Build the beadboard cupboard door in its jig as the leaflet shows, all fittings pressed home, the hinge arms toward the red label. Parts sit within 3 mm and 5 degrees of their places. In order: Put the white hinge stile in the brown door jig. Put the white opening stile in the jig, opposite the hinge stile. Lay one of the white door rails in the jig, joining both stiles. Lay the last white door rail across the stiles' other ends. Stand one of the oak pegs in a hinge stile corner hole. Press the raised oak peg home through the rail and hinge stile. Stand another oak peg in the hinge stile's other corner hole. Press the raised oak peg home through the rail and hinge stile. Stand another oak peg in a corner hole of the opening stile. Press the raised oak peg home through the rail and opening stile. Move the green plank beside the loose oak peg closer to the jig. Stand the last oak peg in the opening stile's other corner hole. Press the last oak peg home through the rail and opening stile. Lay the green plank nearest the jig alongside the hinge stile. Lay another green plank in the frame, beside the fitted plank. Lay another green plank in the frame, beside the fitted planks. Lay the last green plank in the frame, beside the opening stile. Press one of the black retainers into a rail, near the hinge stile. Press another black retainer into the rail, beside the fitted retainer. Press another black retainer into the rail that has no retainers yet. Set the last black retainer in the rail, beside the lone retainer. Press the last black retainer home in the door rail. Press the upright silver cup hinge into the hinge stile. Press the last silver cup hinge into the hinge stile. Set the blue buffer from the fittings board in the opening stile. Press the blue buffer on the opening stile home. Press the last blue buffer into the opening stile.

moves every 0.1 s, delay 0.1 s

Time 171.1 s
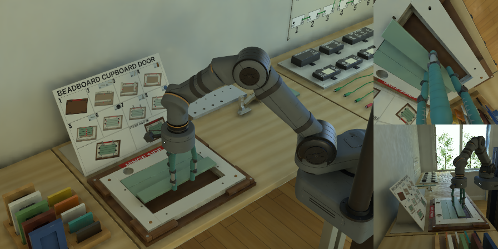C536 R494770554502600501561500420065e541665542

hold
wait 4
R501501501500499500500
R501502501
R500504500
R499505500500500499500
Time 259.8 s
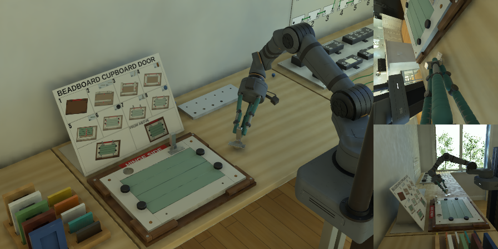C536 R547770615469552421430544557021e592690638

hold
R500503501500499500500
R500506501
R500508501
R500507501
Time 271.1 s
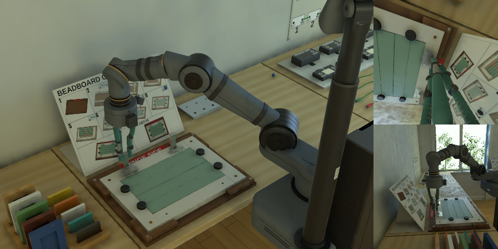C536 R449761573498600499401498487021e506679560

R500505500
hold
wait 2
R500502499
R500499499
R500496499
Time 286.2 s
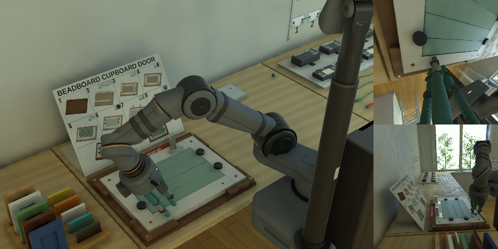C536 R485769521537592515501483599028e509672526

R500499500493502516500
R499499499493502516500
R499500499493502516500
R499499499493502513500
R500499500495502509500
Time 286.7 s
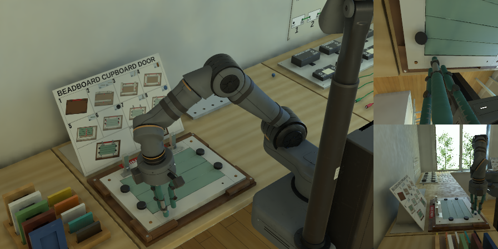C536 R485769521508600503508496600028e527663534

R500499500497501506500
hold
hold
hold
hold
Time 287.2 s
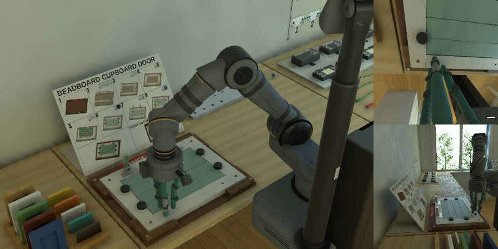C536 R485768521501600499509501600028e531662536

hold
R500500500500500500497
hold
hold
hold
hold
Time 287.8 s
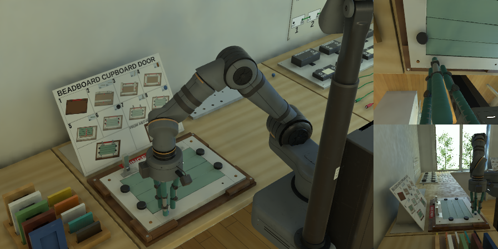C536 R485768521501600499509501600025e530662536

hold
R500504500
R499508500
R499509501
R499507501501500500500
R500504500
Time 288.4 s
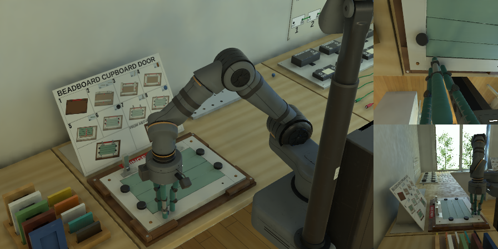C536 R485772521501600500509500600025e529663536

hold
R500500500
R500500500500500500483
hold
R500500500
hold
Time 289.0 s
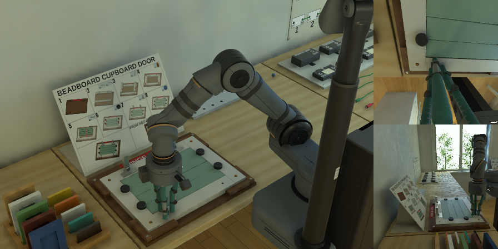C536 R485772521501600500509500600017e529663535

hold
hold
R500500500500500500494
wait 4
R500502500
R500505500
R500507500
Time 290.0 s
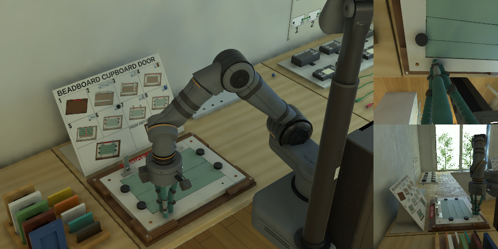C536 R485772521501600500509500600014e528663535

R500509500
R500509500
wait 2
R500505500
R500502500
R500498500
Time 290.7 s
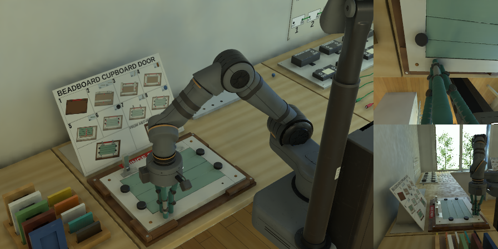C536 R485773521501600500509500600014e528663535

R500496500
R500496500
hold
R499498500
hold
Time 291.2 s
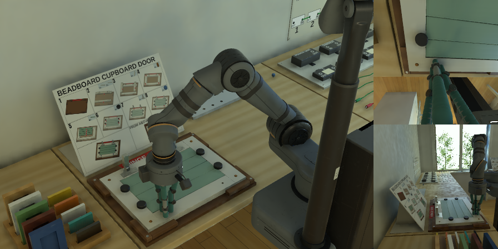C536 R485772521501600500509500600014e529663535

hold
R500501500
R500504500500500500511
hold
R500501500
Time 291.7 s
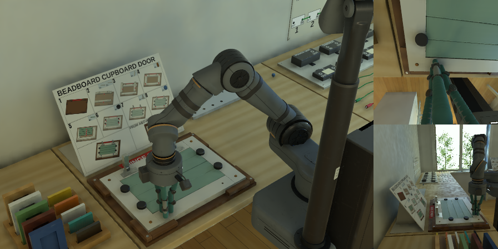C536 R485773521501600500509500600017e528663535

hold
R500500500
R500493500
R500485500
R501479500
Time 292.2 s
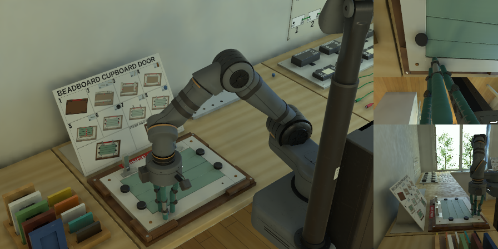C536 R484770521501600500509500600025e530662536

R501478501
R500480501
R500483500
R500490499
R500497500
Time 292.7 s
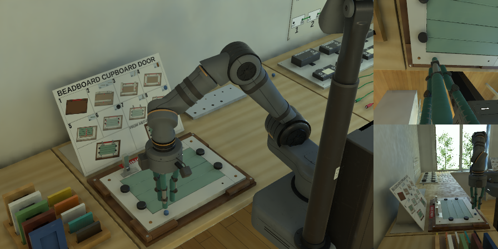C536 R485760521501600500509500600025e533658537

hold
hold
B500499500
B500495500
B500487500
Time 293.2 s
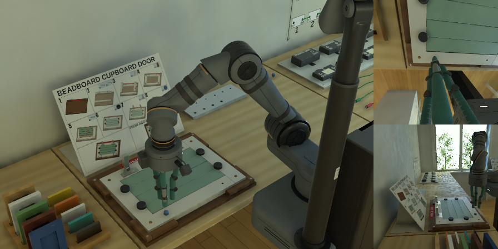C536 R485760521501600500509500600025e534658537

B500478500
B500469500
B500461500
B500453500
B499447499
